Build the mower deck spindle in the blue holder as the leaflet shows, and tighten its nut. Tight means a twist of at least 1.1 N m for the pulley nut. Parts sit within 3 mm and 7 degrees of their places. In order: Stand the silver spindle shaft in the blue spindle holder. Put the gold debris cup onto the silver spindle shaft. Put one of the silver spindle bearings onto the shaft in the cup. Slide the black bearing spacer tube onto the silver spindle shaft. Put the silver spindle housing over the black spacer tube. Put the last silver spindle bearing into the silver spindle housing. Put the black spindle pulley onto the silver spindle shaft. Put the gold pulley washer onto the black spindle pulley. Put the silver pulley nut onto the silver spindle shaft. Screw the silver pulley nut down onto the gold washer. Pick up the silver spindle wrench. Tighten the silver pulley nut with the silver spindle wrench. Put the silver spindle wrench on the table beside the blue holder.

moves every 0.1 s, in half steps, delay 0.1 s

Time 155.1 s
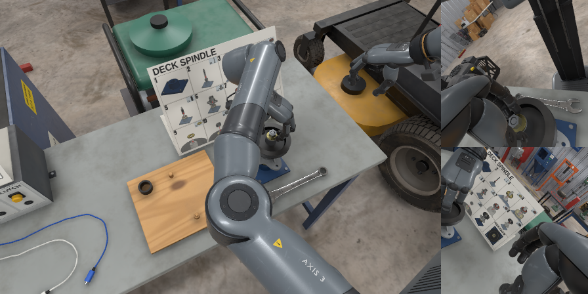C559 R593630380500600500428500569044t517517623i526577625m506577625r487540567e698579342 L535653360498600500401498511030t517476624i526431624m506428624r487459563e501595278

L501498498504404497500m500504501r500501503
L501498498503406499500e463454429
L501498498503408499500
L501498498504416500500e492432456
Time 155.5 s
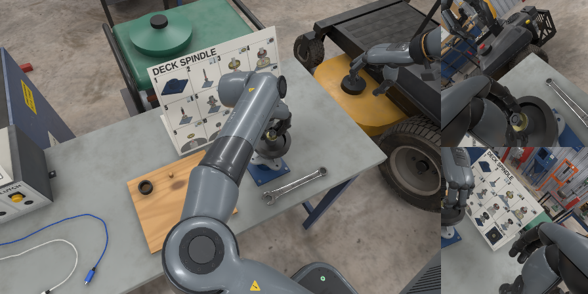C559 R593629380500600500428500569044t517517623i526577625m506577625r487540567e698579342 L535652360499600499418498442028t517475624i526431624m506431625r487460567e492586263

L500498500504428500500e506428474
L500498500503434499500i500501500
L503500499503436499500e502480487
L504500500502436501500e487528489
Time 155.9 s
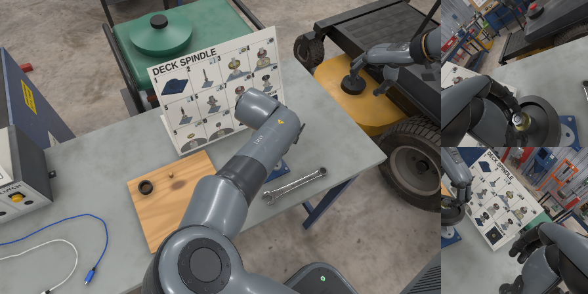C559 R593629380500600500428500569044t517517623i526577625m506577625r487540567e698579342 L535652360500600499455499411027t517475624i526431624m506431625r487460567e494575260

L502502501502432501500e484550497
L501500503503422499500
L504500502502410501500
L505498504502404501500
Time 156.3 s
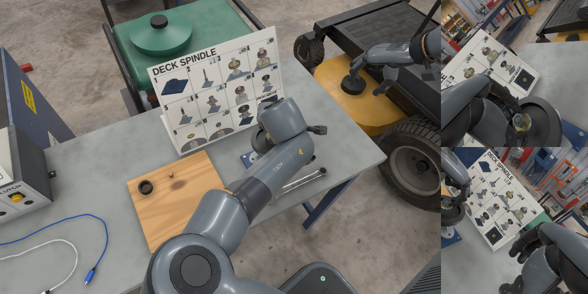C559 R593629379500600500428500569044t517517623i526577625m506577625r487540567e698579342 L535653360501600499507499400027t517475624i525432624m506431625r487460567e492582260

L505500504504404502500e535500566
L503500504501404503500
L501498503501404503500
L502500501501420503500e548500563
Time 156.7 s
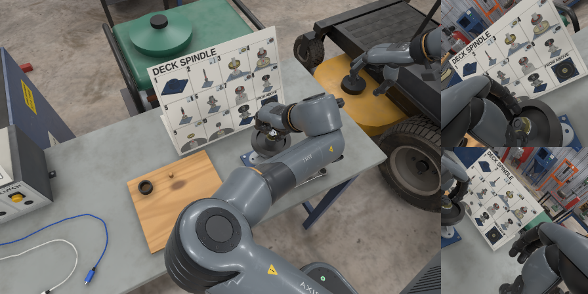C559 R594629380500600500428500569044t517517623i526577625m506577625r487540567e698579342 L536653361501600500578499437027t517475624i525432624m506431625r487460567e500584276

L503500499499438502500e542490547
L503500499499464502500
hold
hold
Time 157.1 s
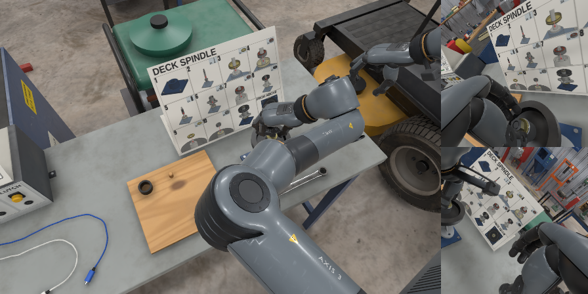C559 R594630380500600500428500569044t517517623i526577625m506577625r487540567e698579342 L536653361500600501596500471027t517475624i525432624m506431625r487460567e506583282

hold
L498500499498504499500t500498500i500502500m500502500
L500500500498510499500t500495500i500504500m500505500
L500500500500512500500i500504500m500505500
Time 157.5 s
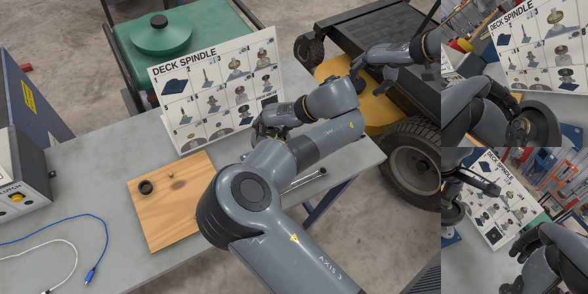C559 R593629380500600500428500569044t517517623i526577625m506577625r487540567e698579342 L536653360500600500595500470026t517475624i525432624m506432625r487460567e506583282

L499500497500512500500t500496500i500504500m500505500
L501500498500512500500t500501500i500504500m500505500
L498500499500512500500i500505500m500505500
L498500499500518500500i500505500m500505500
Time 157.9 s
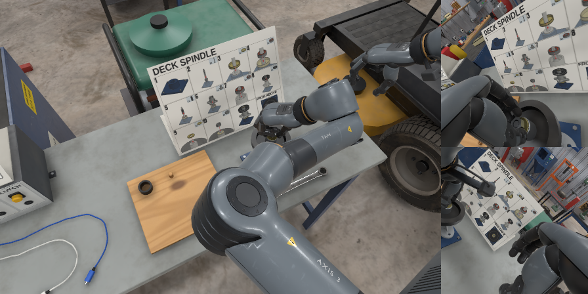C559 R593629380500600500428500569044t517517623i526577625m506577625r487540567e698579342 L536653360500600500592500461017t517471624i525437625m506438625r487460567e505583281

L500500500500528500500i500505500m500506500
L501500498498542499500t500499500i500501500m500501500e477490469
L499500497499560497500t500492498i500502499m500502498r500500499
L497500496499580497500t500486497i500504498m500504497r500500497
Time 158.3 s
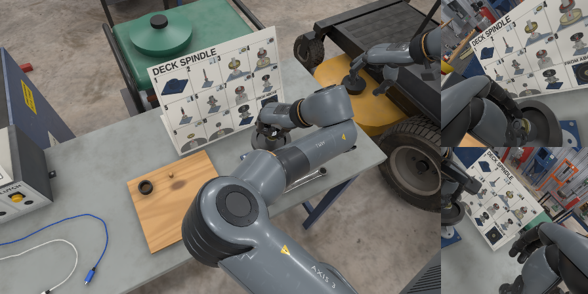C559 R593629380500600500428500569044t517517623i526577625m506577625r487540567e698579342 L536653361500600500578500437015t517473624i525441625m506442625r487460567e499582274

L497500496498594499500t501483495i499507497m500507496e458496429
L495500496498602499500r500500497
L497500496499602497500i499509497m500508497r500500497
L496500498499590497500r500500497e491476467
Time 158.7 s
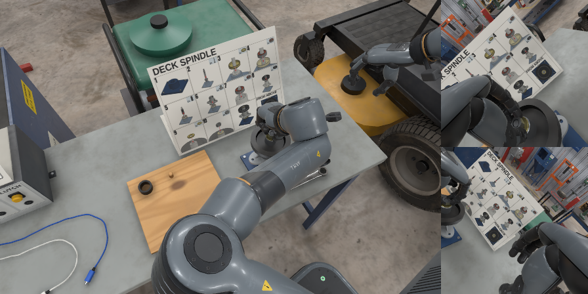C559 R593629379500600500428500569044t517517623i526577625m506577625r487540567e698579342 L536653360500600499527499404012t518470623i525441624m506443624r487460563e493581263

L496500498498576499500r500500497
L496498498498568499500
L496500500498566499500t500485496r500499497
L496500500501568498500e502514514
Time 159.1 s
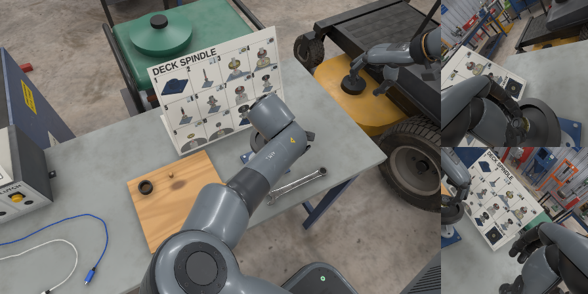C559 R594629380500600500428500569044t517517623i526577625m506577625r487540567e698579342 L536652360499600499466499406012t518470623i525441624m506443624r487460560e492577259

L498500499498568499500
L501500498496578498500m500507497r500499499
L501502498496588498500
L500502500496598498500e529552565
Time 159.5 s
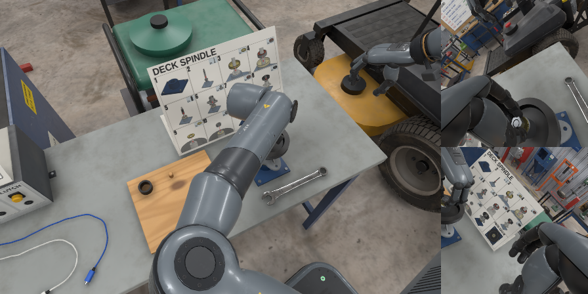C559 R594629379500600500428500569044t517517623i526577625m506577625r487540567e698579342 L535652360499600500417499444012t518470623i525441625m506443624r487458557e493588266

L500502500496602500500
L502500501496604500500
L502500501496604500500e576520587
L502500501496604500500
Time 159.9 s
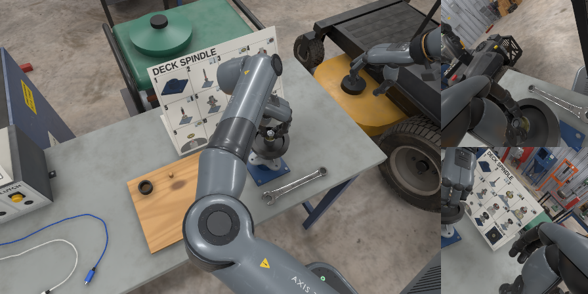C559 R594629380500600500428500569044t517517623i526577625m506577625r487540567e698579342 L535652360499600501400499507012t518471623i525441625m506443624r487458557e501595279

L500500500496604503500
L500498500496590503500
L502498501496570503500
L500498500497542501500
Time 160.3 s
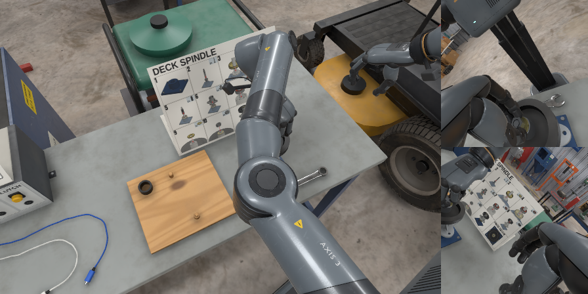C559 R594630380500600500428500569044t517517623i526577625m506577625r487540567e698579342 L535653360500600501431500573012t518471624i525441625m506443624r487458557e519597294

L499498497499516502500
Le505492503
L498498499499500502500t499485495m500506497r500499499
hold
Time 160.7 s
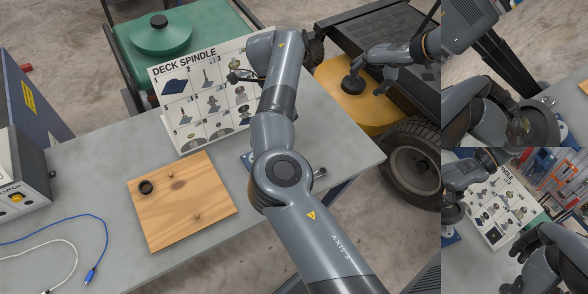C559 R593629380500600500428500569044t517517623i526577625m506577625r487540567e698579342 L535653360500600500446500584012t518471624i525441624m506443624r487458557e524597297

hold
hold
hold
L498498499500496500500t500486496i499508497
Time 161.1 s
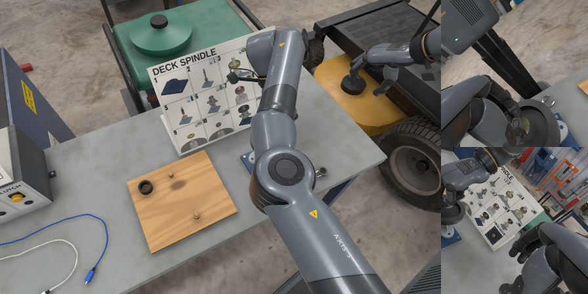C559 R594630380500600500428500569044t517517623i526577625m506577625r487540567e698579342 L536653361500600500446500584012t517471623i525441624m506443624r486457556e524597297

L498498499500490500500t500494499i500503499m500503499
L498498499502484501500t500501500i500499500m500499500
L501500498502478501500
Re500502500 L499500497500466500500t500501500i500498500m500499500e472494484
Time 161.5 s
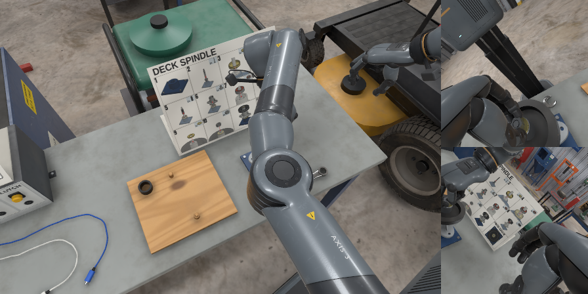C559 R594629380500600500428500569044t517517623i526577625m506577625r487540567e698579342 L535653361499600500439499579015t516472624i525440625m506441625r486457556e521597296

L499502497501450498500t500502500i500498500m500498500
L498502499503428499500t500504500i500496500m500497500
L496502498503410499500t500505500i501493500m500490500r500502504e421490438
L497502496503402499500t500502500m500490500r500503506
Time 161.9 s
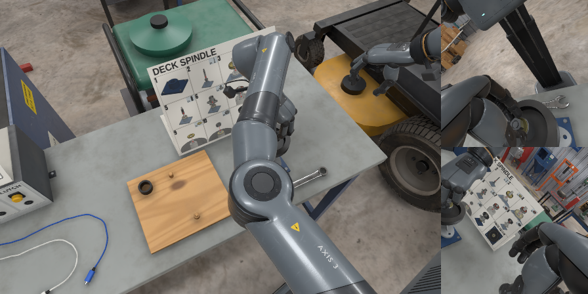C559 R594630380500600500428500569044t517517623i526577625m506577625r487540567e698579342 L536653360499600500415499552019t516474624i525438625m506439625r486457556e513597290

L497502496501402498500t500499500m500491499r500502508
L499502497501402498500m500496500e439474418
L501500498503400499500m500501500r500500504
L501498498504402500500m500503501
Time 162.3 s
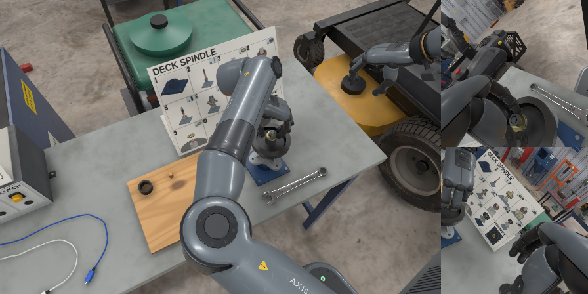C559 R593629380500600500428500569044t517517623i526577625m506577625r487540567e698579342 L535653360499600499402499481029t516476624i525432625m506428624r487460564e498592274

L501498498504408500500e481440442
L500498500504420500500m500502500r500500501e499426464
L500498500503432499500e512426479
L500498500503440499500
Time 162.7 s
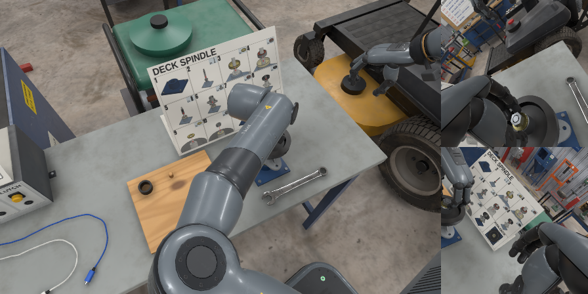C559 R593629379500600500428500569044t517517623i526577625m506577625r487540567e698579342 L535652360499600499436499423027t516475624i526431625m506431625r487460566e493579262

L500498500503442499500e521444497
L501500498502442501500
L503500499502442501500
L502500501503438499500
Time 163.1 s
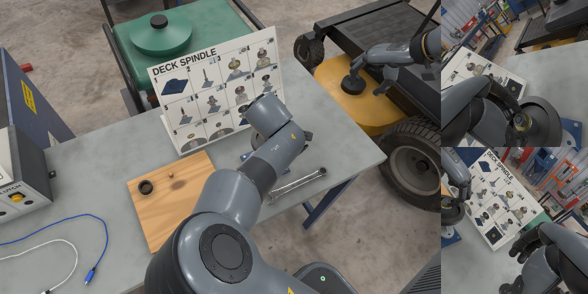C559 R594629380500600500428500569044t517517623i526577625m506577625r487540567e698579342 L535652360500600499476499403027t516475624i526431625m506431625r487460567e497568261

L501500503503422499500e504512520
L503500504502408501500
L505498504504402502500e531500557
L505500504502402501500
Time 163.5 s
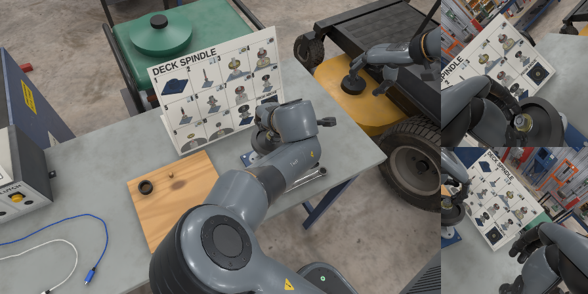C559 R593629379500600500428500569044t517517623i526577625m506577625r487540567e698579342 L535653360501600499533499406027t516475624i525431625m506431625r487460567e498570265

L503498504502402501500e551498569
L501500503502402501500
L501500503501402503500e560510569
L504500500500406500500
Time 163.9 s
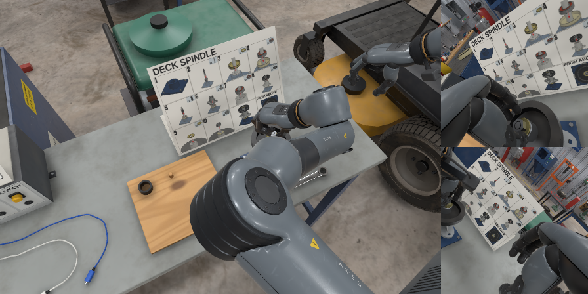C559 R593629380500600500428500569044t517517623i526577625m506577625r487540567e698579342 L536653361501600501592500462027t516475624i525431625m506431625r487460567e511572283

L504498500500424500500
L503502499497446501500
L501502498498472499500e523504517
L501500498500492500500
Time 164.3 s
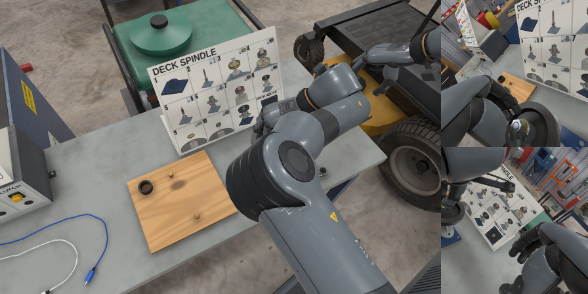C559 R594630380500600500428500569044t517517623i526577625m506577625r487540567e698579342 L536653361500600500599500511027t516475624i525431625m506431625r487460567e518575290

hold
hold
L500500500500504500500t500496500i500504500m500504500
L500500500500510500500t500495500i500505500m500505500
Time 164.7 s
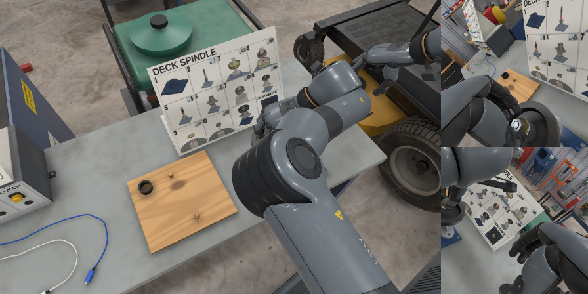C559 R593629379500600500428500569044t517517623i526577625m506577625r487540567e698579342 L536653361500600500599500512027t516475624i525431625m506431625r487460567e519574290

L498500499500512500500t500495500i500505500m500505500
L498500499498512499500t500498500i500505500m500505500
L499500497498512499500t500501500i500505500m500505500
L498500499500512500500i500505500m500505500
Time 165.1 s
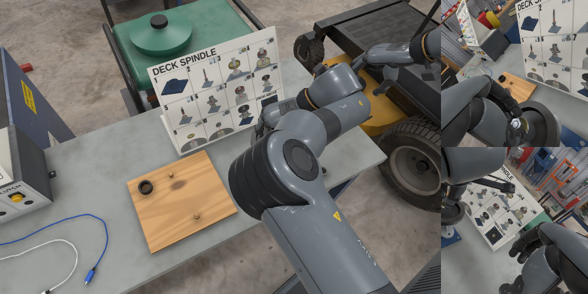C559 R593629380500600500428500569044t517517623i526577625m506577625r487540567e698579342 L536653361500600500600500504017t517471624i525437625m506437625r487460567e517574289

L500500500500512500500i500505500m500505500
L500500500500512500500i499505500m500503500
L500500500500518500500t501495499i500502499
L501500498500528500500t501488497i500503498m500503498r500500498
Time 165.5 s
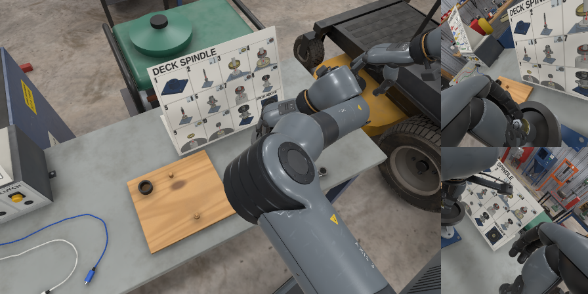C559 R593629380500600500428500569044t517517623i526577625m506577625r487540567e698579342 L536653361500600500600500495015t516474624i524442625m506442625r487460567e516573287

L501500498500542500500t501483495i500506497m500506496r500500497
L498500499498558499500t501482495i499508497m500507496r500500497
L496500498498580499500t501484496i499509497r500500497e454486447
L497500496498598499500r500500497
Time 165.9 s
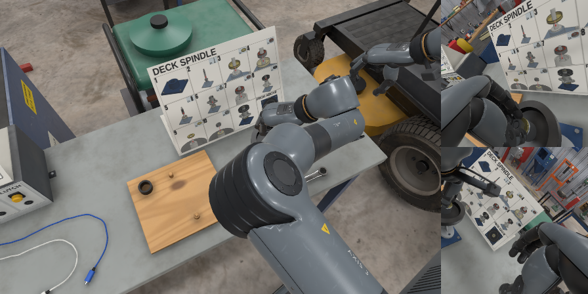C559 R594630380500600500428500569044t517517623i526577625m506577625r487540567e698579342 L536653361500600500593500464012t517471623i525442625m506443624r487460564e510572282

L496500494498604499500r500500497e443496424
L495500496499606497500
L497500496497606496500r500500497e462500435
L495500496498602499500
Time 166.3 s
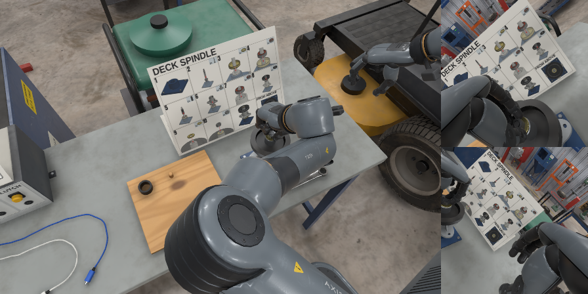C559 R593629380500600500428500569044t517517623i526577625m506577625r487540567e698579342 L536653360500600500542500409011t517471623i525441625m506443624r487460560e499571267

L495500497498582499500e501474479
L495500497499562497500i499510496m500505498r500499499
L496500500501552498500
L494500499500550500500e507492508
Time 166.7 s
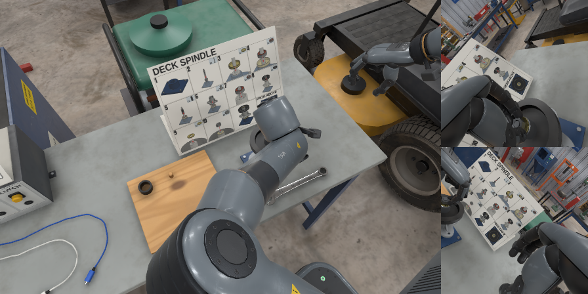C559 R594630380500600500428500569044t517517623i526577625m506577625r487540567e698579342 L536652360500600499475500403011t517470623i525441625m506444624r487459558e498566261

L496500500497552501500r500499499
L498502499497556501500
L498502499496558498500
L498502499496566498500
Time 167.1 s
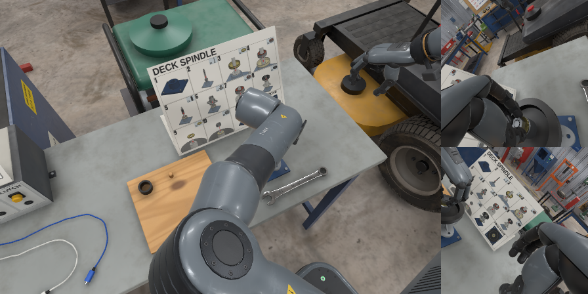C559 R594629380500600500428500569044t517517623i526577625m506577625r487540567e698579342 L536652360499600500443499418011t517470623i525441625m506444624r487458557e496571262

L499502497496586498500e501574540
L498502499496600498500
L500502500496606498500e541556582
L500502500496606500500
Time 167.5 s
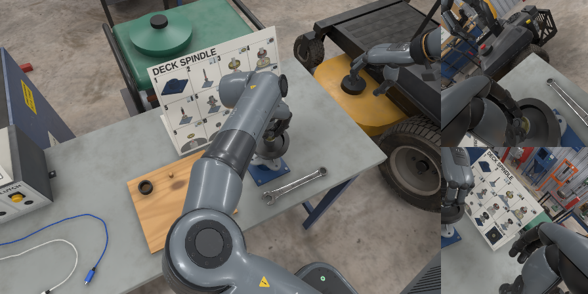C559 R594629380500600500428500569044t517517623i526577625m506577625r487540567e698579342 L535652360499600501403499476011t517469623i525440625m506444624r487458557e498589275

L500502500496606500500e574532591
L500502500496606500500
L501500503496606500500e597514580
L501500503496598500500
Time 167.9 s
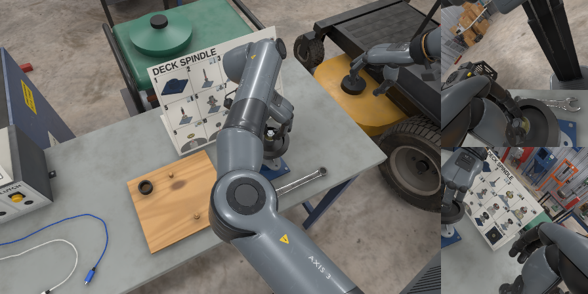C559 R593629380500600500428500569044t517517623i526577625m506577625r487540567e698579342 L535653360500600501416499554011t517469623i525440625m506444624r487458557e516595292

L502498501496580503500t501486496i499512496r500499499
L501498498496554503500
L501498498499526502500
Lt501490497i499510497m500503499
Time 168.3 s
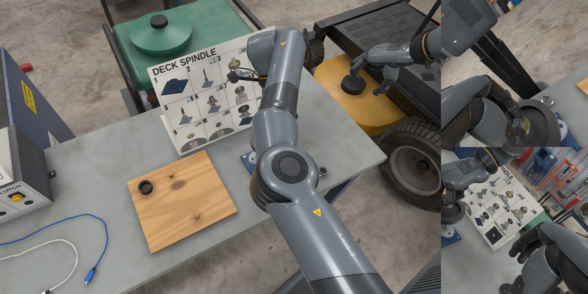C559 R594630380500600500428500569044t517517623i526577625m506577625r487540567e698580342 L536653361500600500453500588011t516470623i525441625m506444624r486457556e526596298

L498498499
Lt501490497i499509497m500502499
Lt501489497i499509497
L500500500500498500500t501493498i500506498
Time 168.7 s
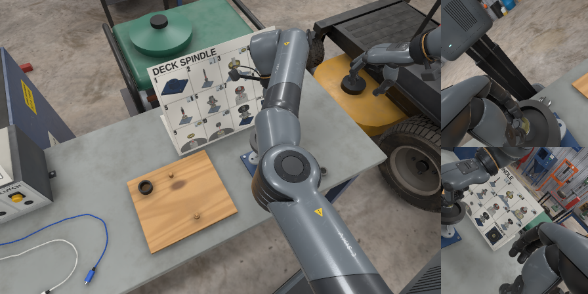C559 R593629380500600500428500569044t517517623i526577625m506577625r487540567e698579342 L535653361500600500454499589011t516471623i525441625m506443624r486457556e526596298

L498500499500494500500t500499500i500501500m500501500
L498500499500488500500t500501500i500499500m500499500
L498500499500484500500t500501500i500498500m500498500e493494497
L498500499500476500500t500502500i500498500m500498500
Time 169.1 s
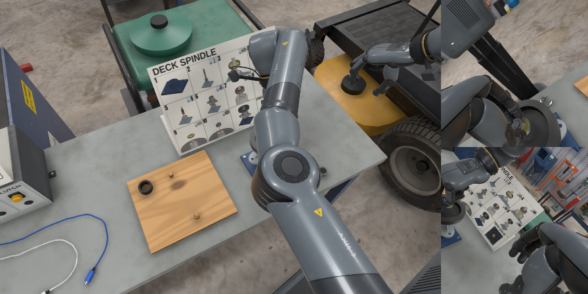C559 R594629380500600500428500569044t517517623i526577625m506577625r487540567e698579342 L535653361499600500448500586014t516472624i525440625m506443624r486457556e525596298

L499500497500460500500t500502500i500497500m500497500
L499502497503442499500t501506500i501492500m500490500r500501503
L497502496503420499500t501503500m500489500r500502506e428492452
L497500496503406499500t501500500m500491500r500503507
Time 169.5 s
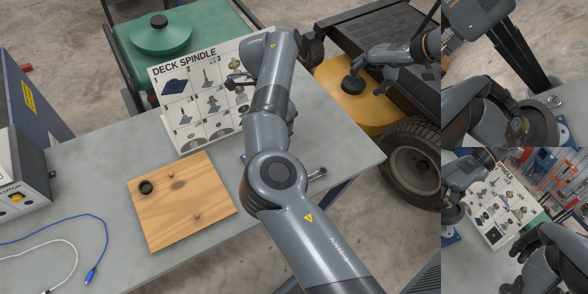C559 R594630380500600500428500569044t517517623i526577625m506577625r487540567e698579342 L535653361499600500422499562025t516476624i525434625m506435624r487458558e514594291

L499500497503400499500r500501506e419478424
L499500497504400497500i500500499m500501500r500500504
L499498497504400497500r500500503
L502500496503398499500r500500502e451458421
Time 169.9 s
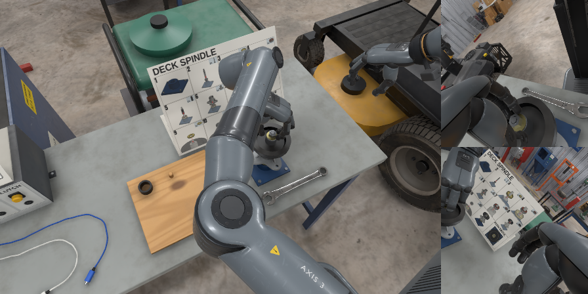C559 R593630380500600500428500569044t517517623i526577625m506577625r487540567e698579342 L535653360499600500400499492028t517475624i526431625m506430624r487460565e498590274

L501498498503398499500m500501500
L498498499504406500500e488426446
L500498500504422500500
L500498500503434499500e523418484
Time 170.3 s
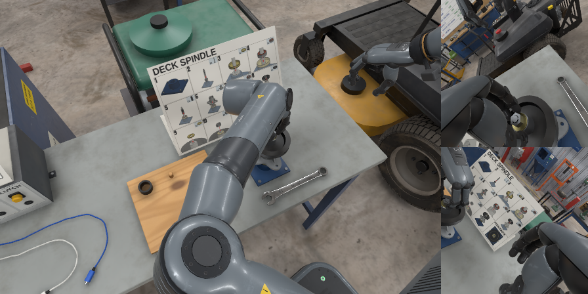C559 R593629379500600500428500569044t517517623i526577625m506577625r487540567e698579342 L535653360499600499426498433028t517475624i526431624m506431624r487460567e494579264

L500498500503440499500i500501501e544404501
L499496502504446500500
L501498498502452501500i500501500e524460500
L504502495500456500500e486516491
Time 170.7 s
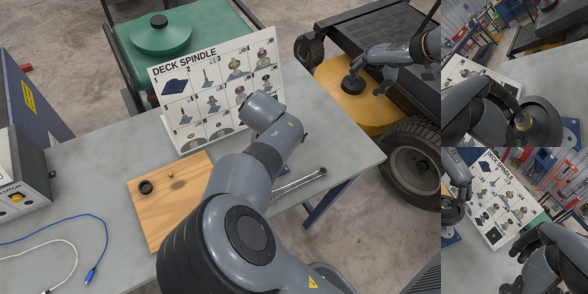C559 R593629380500600500428500569044t517517623i526577625m506577625r487540567e698579343 L535652360500600500464500407027t517475624i526431625m506431624r487460567e502560264

L500502500503454499500e468544487
L499502502503440499500
L501500503502418501500
L505498504502404501500
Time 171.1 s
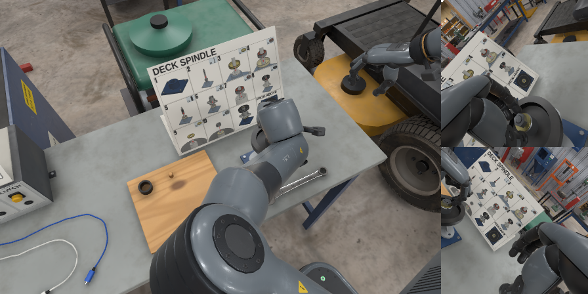C559 R593629379500600500428500569044t517517623i526577625m506577625r487540567e698579342 L535653360500600499503499400027t517475624i525432625m506431624r487460567e499566262

L506498505502400501500e534500558
L505498504502400501500e550496568
L503498504502400501500
L502500501501398503500e561506571
